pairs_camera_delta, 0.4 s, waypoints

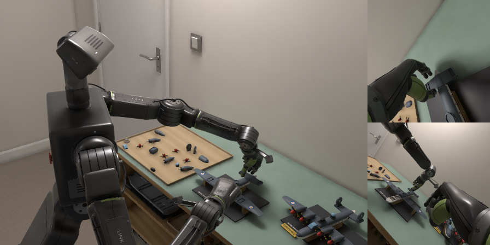R 136 239 1332, 28 42 86, 36 -88 31, 0, tips 21 44 80, 18 47 124, 6 44 74, -10 40 66, -22 38 59. L 252 197 1649, -30 80 53, -69 20 -69, 39, tips 15 -20 124, 24 -73 125, 6 -74 125, -10 -40 66, -22 -39 59. Base. Camera 969, 1 -89 -45

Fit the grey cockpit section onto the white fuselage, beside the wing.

R: position x=+0 y=+0 z=+0 rotation rx=-0.1 ry=+0.0 rz=+0.0 thumb thumb_x=+0 thumb_y=+0 thumb_z=+0 index index_x=+0 index_y=+1 index_z=+1 middle middle_x=+0 middle_y=+0 middle_z=+1 ring ring_x=+0 ring_y=+0 ring_z=+0 little little_x=+0 little_y=+0 little_z=+0 | L: position x=-1 y=-7 z=-2 grip=+1 thumb thumb_x=+0 thumb_y=+1 thumb_z=+0 index index_x=+0 index_y=+0 index_z=+0 middle middle_x=+0 middle_y=+0 middle_z=+0 ring ring_x=+0 ring_y=+0 ring_z=+1 little little_x=+1 little_y=-1 little_z=-1 | base forward=+0 left=+0 turn_left=+0.0
